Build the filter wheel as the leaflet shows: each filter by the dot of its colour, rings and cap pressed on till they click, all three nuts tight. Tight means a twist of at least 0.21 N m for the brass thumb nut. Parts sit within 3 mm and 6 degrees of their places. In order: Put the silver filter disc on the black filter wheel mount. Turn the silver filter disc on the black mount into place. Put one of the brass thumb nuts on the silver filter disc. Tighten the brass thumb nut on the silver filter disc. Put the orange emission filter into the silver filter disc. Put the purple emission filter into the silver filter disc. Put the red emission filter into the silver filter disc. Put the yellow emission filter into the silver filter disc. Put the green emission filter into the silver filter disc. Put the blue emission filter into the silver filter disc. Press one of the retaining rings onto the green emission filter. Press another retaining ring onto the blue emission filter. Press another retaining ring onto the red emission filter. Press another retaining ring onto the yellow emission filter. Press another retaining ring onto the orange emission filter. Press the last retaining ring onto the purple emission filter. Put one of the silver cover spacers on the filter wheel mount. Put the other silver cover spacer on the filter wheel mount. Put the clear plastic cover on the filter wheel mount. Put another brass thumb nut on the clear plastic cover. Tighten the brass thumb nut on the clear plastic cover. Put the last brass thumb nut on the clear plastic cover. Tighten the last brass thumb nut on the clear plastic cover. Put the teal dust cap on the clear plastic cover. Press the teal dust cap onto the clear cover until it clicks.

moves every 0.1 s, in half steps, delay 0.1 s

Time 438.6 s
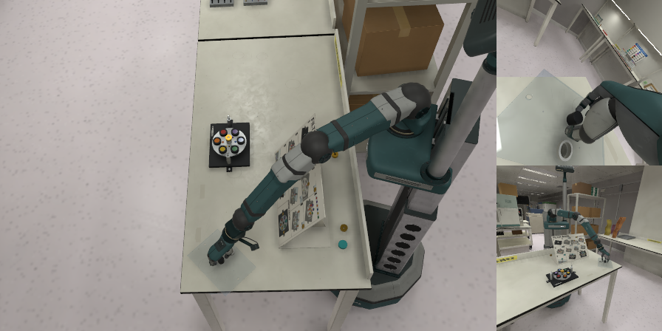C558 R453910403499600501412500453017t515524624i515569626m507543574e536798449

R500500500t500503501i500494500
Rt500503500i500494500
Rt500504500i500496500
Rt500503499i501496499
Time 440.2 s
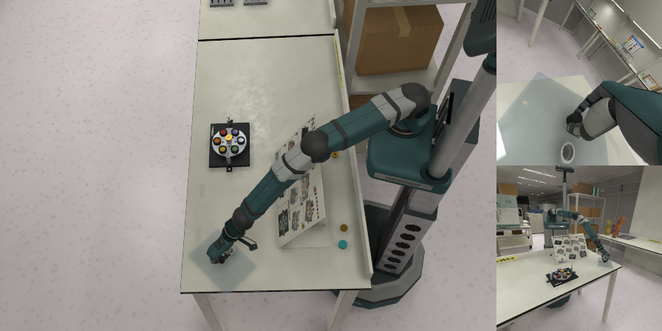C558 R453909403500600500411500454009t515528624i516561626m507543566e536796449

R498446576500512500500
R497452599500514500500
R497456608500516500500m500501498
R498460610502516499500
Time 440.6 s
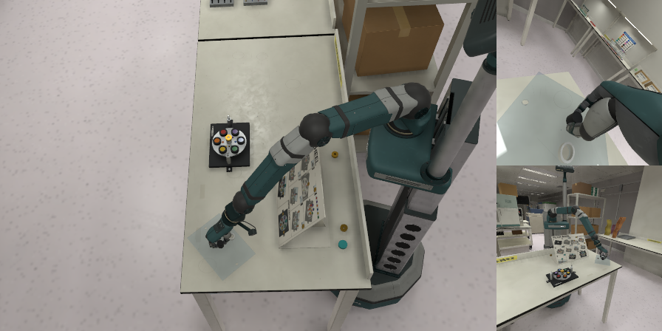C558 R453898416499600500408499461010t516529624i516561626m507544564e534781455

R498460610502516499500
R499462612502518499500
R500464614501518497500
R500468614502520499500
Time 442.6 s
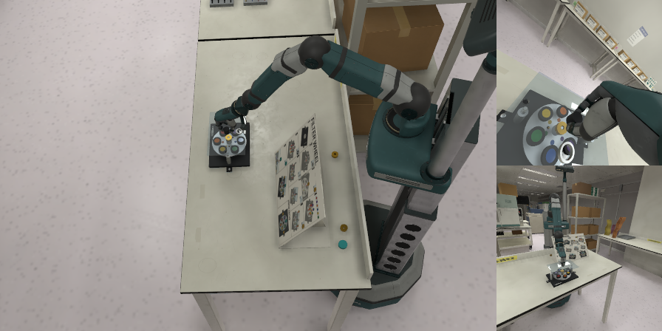C558 R457886530500600500404500528010t516529624i516561626m507545562e536762510

hold
hold
hold
hold
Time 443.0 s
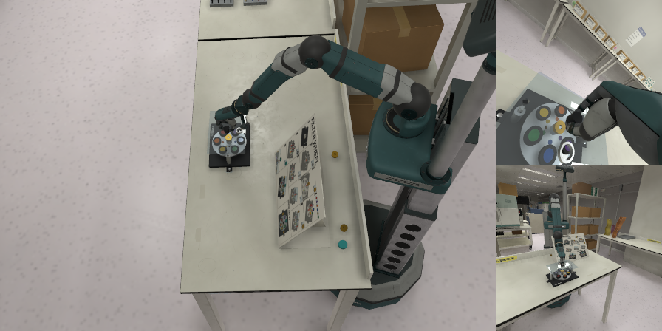C558 R457886531500600501404499529010t516529624i516561626m507545562e536762511

hold
hold
hold
R502504499502496499500
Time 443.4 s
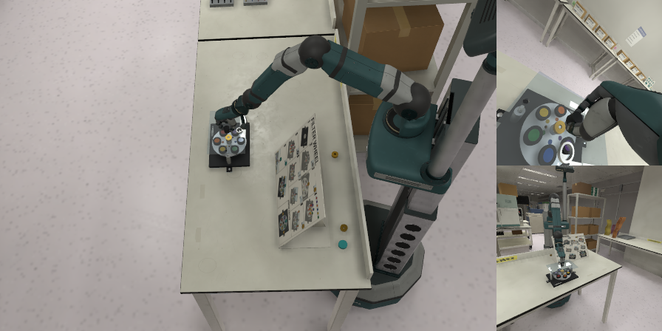C558 R457886531500600501404499529010t516529624i516561626m507545562e536762511

R504510498504494500500
R504510498
R502508499
R502506499
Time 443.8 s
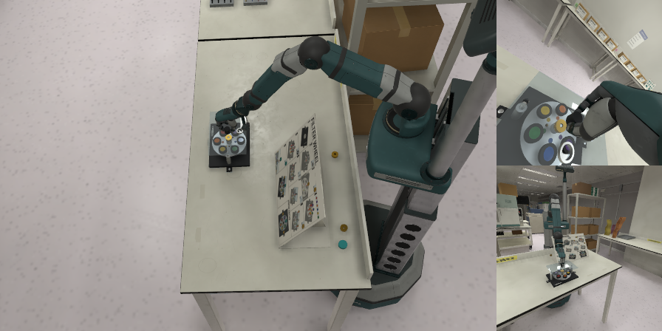C558 R457887531500600503403499526010t516529624i516561626m507545562e536763511

R502504499
R504502500
R505500502
R502500504
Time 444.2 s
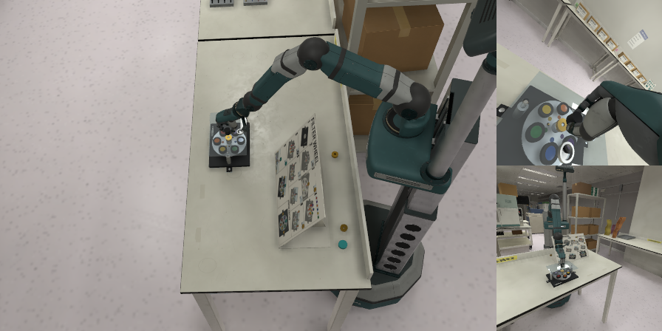C558 R458889531500600503403499526010t516529624i516561626m507545562e536764511

R497500504
R494500501
R494498497
R497498495500498500500
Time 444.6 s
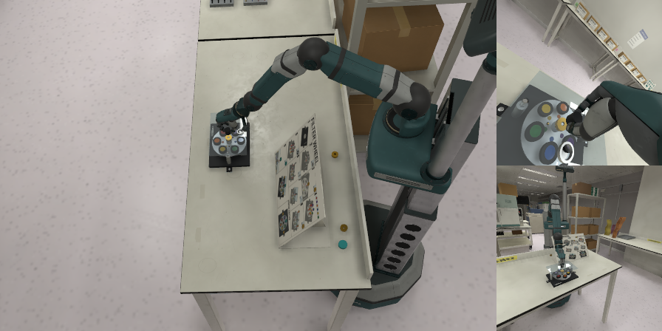C558 R457889531500600503403499526010t516529624i516561626m507545562e536765511

R503498494
R504502498
R501504502
R501504502
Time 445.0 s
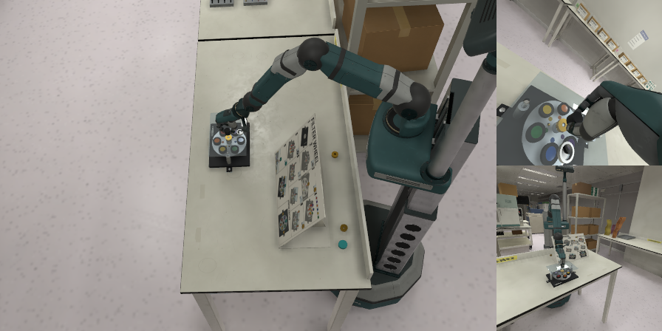C558 R457889531500600503403499525010t516529624i516562626m507545562e535765511

R501500502
hold
hold
hold
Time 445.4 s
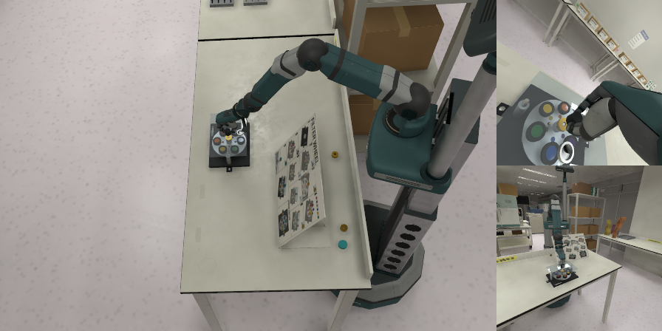C558 R458890531500600503403499525010t516529624i516561626m507545562e535765511

hold
hold
hold
hold
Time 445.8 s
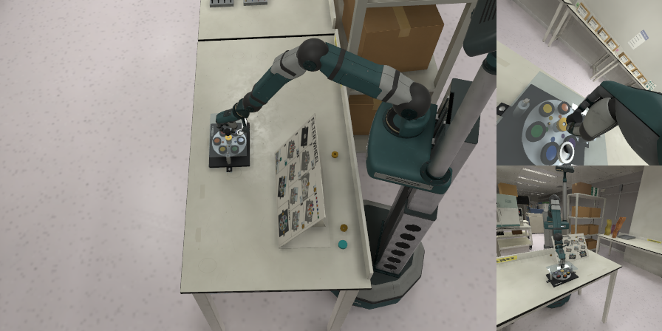C558 R458890531500600503403499525010t516529624i516561626m507545562e535765511

R503500501
R504500500
R501500502500502500500
R499498503
R496498502500500500500
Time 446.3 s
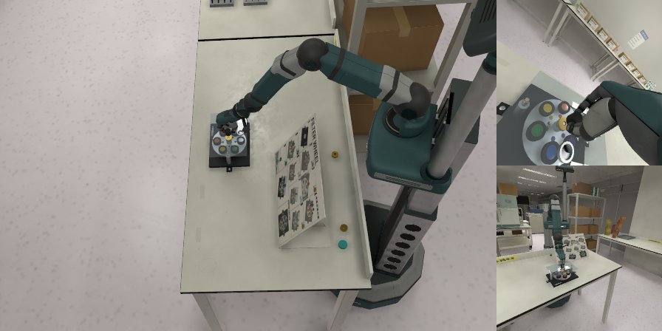C558 R458890531500600503403499526010t516529624i516562626m507545562e535765511

R496498497
R500500496
R503500496
R502502499
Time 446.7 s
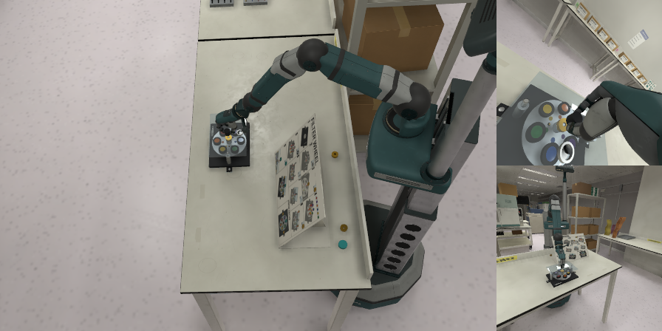C558 R457890531500600503403499526010t516529624i516562626m507545562e535766511

R501506502
hold
hold
hold
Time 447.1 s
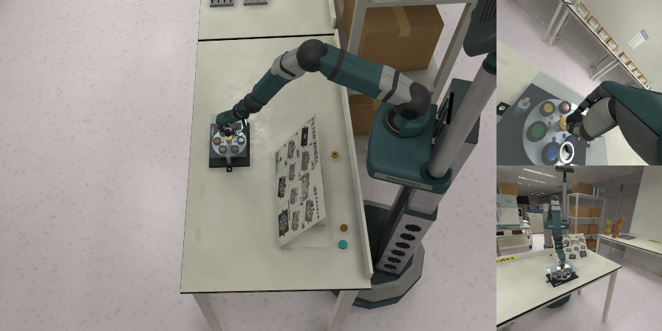C558 R457891531500600503403499526010t516529624i516562626m507545562e535766511

hold
hold
R502502499
R503506501501500502500
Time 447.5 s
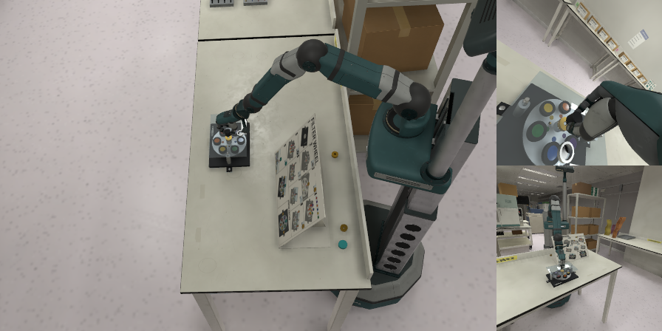C558 R457891531500600503403499526010t516529624i516562626m507545562e535766511

R503510501
R502510499
R502504499
R503502501
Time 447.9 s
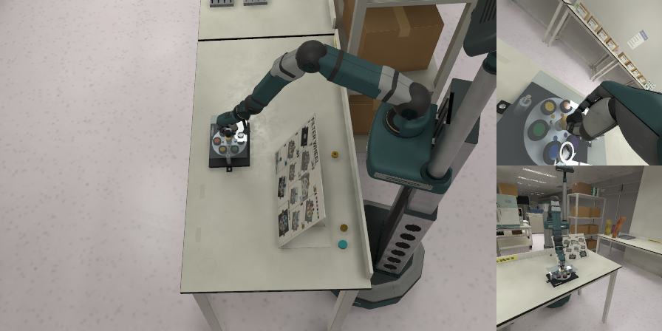C558 R458893531499600503403498526010t516529624i516561626m507545562e535768511

hold
R499500503
R498498501
R497498499
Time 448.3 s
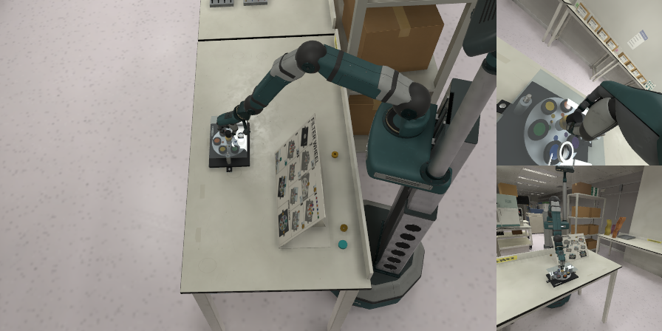C558 R458893531499600503403498526010t516529624i516562626m507545562e534768511

R498500496
R503500496
R504502498
R503504501
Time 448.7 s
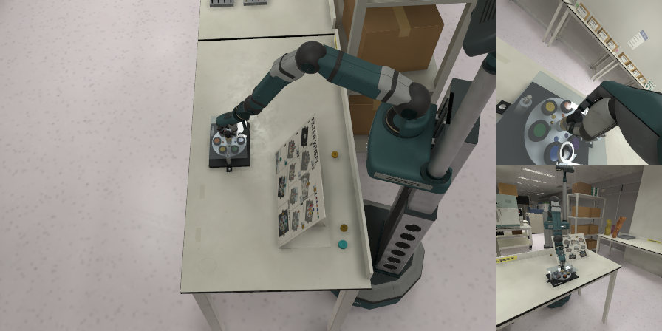C558 R458894531499600503403498526010t516529624i516562626m507545562e534768511

hold
hold
hold
hold
hold
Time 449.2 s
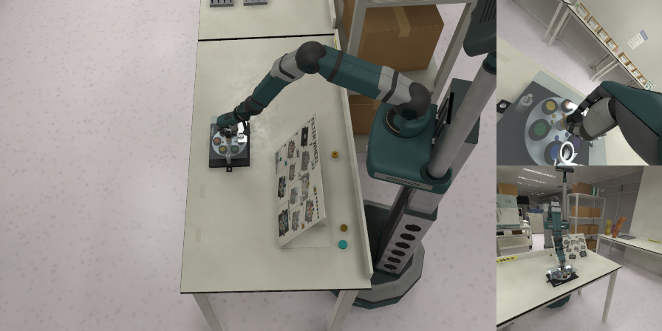C558 R458894531499600503403498526010t516529624i516562626m507545562e534769511

R500502500t501508498i501491497
Rt501500500i500499500
Rt500498500i500502500
Rt500496500i500504500
Rt500493500i500508500m500500502
Ri500509499m500497504
Rt500498500i500505500m499499508
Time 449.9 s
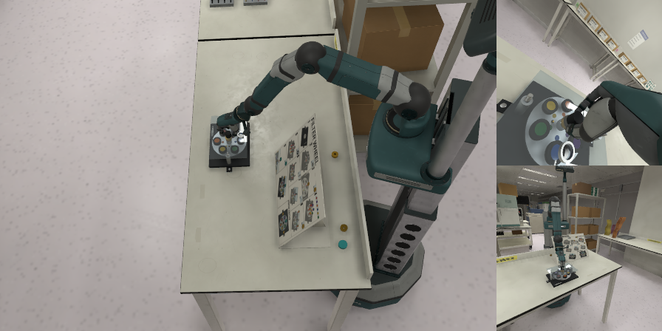C558 R458894531499600503403498526018t516523624i515568626m507545563e534769511

Ri500501500m499498508
Rm500500506
Rm500500504
hold
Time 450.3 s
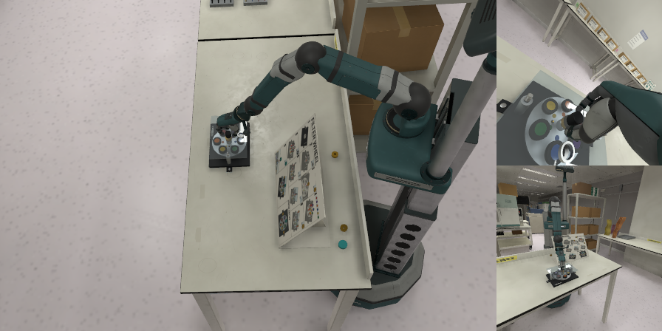C558 R458894531499600503403498526020t516522624i515571626m506543571e534769511

Rt499501500m500501502
hold
R503480501t499500500
R507444501500502500500
R520428503497504499500t500496500i500503500
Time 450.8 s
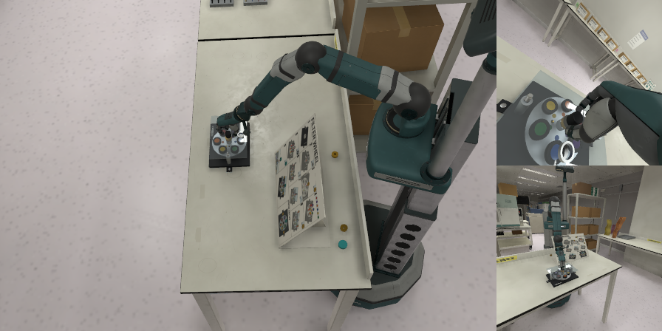C558 R458893531499600503403498526019t515523624i515571626m506544574e535768511

R538440507495510498500
R538466507495510498500
R520486503
hold
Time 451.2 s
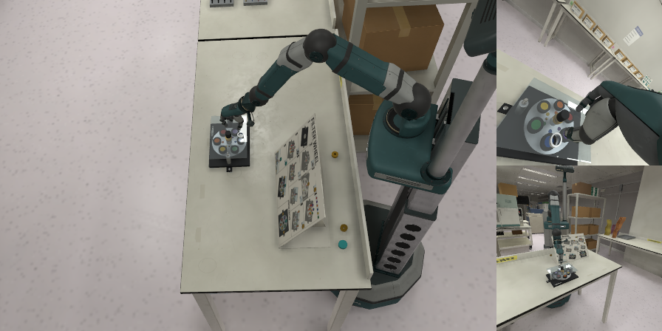C558 R465881532499600500405499531024t515519624i515574626m506544574e540755511

hold
R500500500
B496500500
B485500500
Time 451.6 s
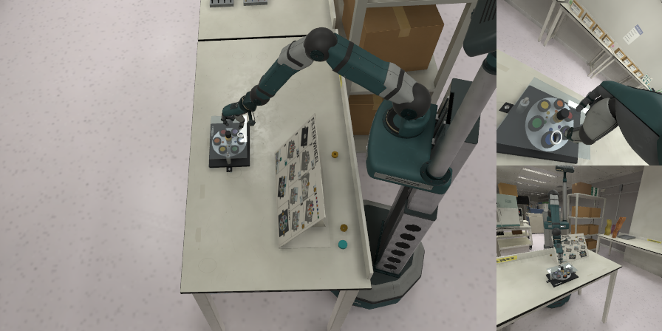C558 R465881532499600500405499531025t515519624i515574626m506544574e540755511

B469500500
B455500500
B446500500
B444500500
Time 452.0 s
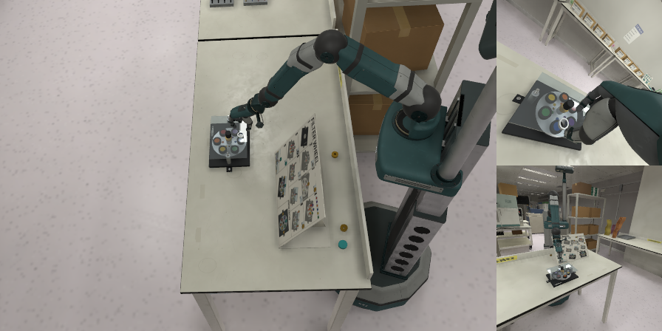C558 R475881528500600500405500531025t515519624i515574626m506544574e551755507

B446500500
B455500500
B468500500
B484500500
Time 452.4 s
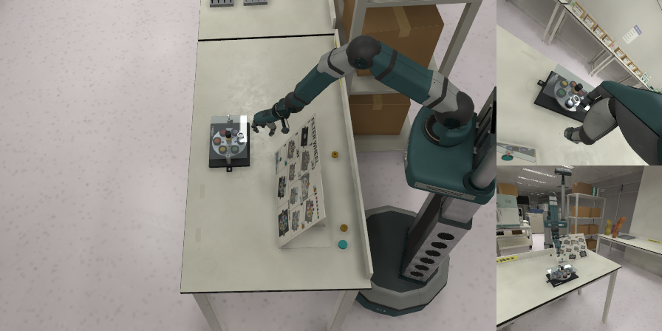C558 R497880521499600500405499531025t515519624i515574626m506544574e572755501

hold
hold
hold
hold
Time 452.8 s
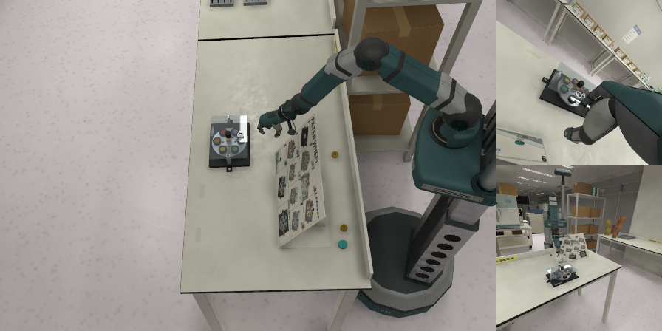C558 R500881520500600500405500531025t515519624i515574626m506544574e576755499

hold
hold
R524468510502502499500
R552434520
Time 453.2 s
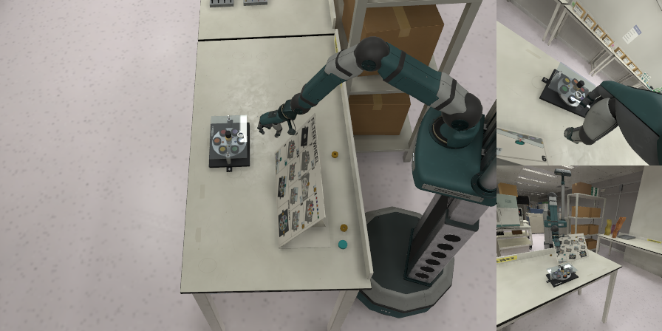C558 R500881520500600500405500531025t515519624i515574626m506544574e576755499

R569420526503504501500
R573426529503506501500
R573428529504506498500
R574428531503506496500
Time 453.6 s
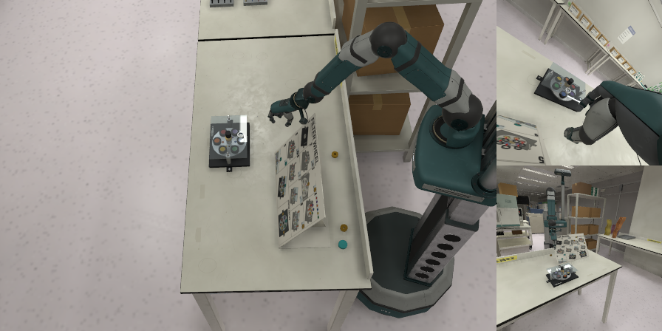C558 R514864525499600503406498534025t515519624i515574626m506544574e590737500

R574426532501510497500
R573430533498512496500
R574448535496516493500
R575468537495516491500
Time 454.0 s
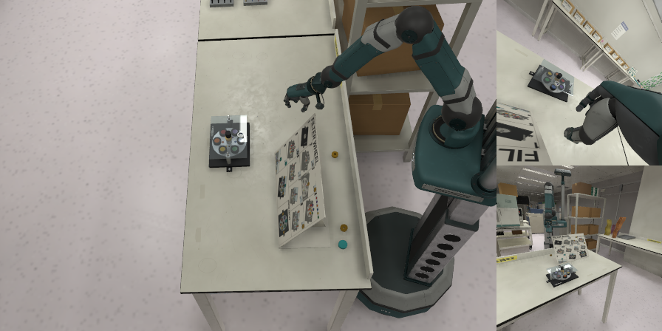C558 R528851530500600503408499540025t515519624i515574626m506544574e601727498

R584478537497514490500
R596484534500510491500
R597508520503506494500
R590538503504502495500
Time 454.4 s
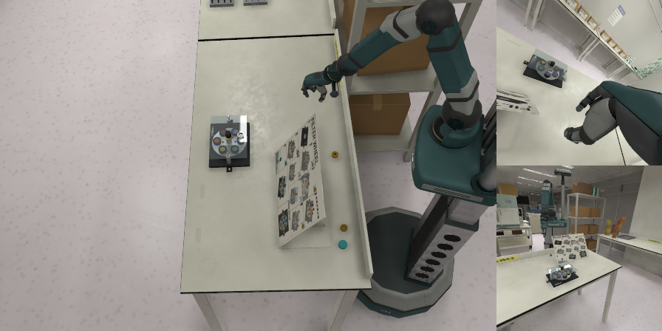C558 R548846537506600501413505549025t515519624i515574626m506544574e615720498

R569566485504498495500
R549584473504494498500
R535592463504492500500
R526594456504490503500
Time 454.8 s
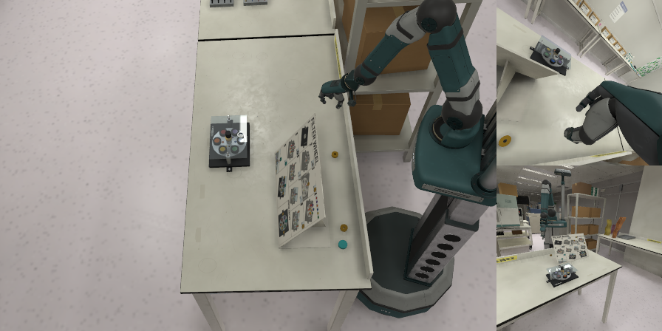C558 R561860533508600505412505548025t515519624i515574626m506544574e608725503

R518594454504490503500
R514596451504488503500
R513596452504488503500
R513594452504488503500
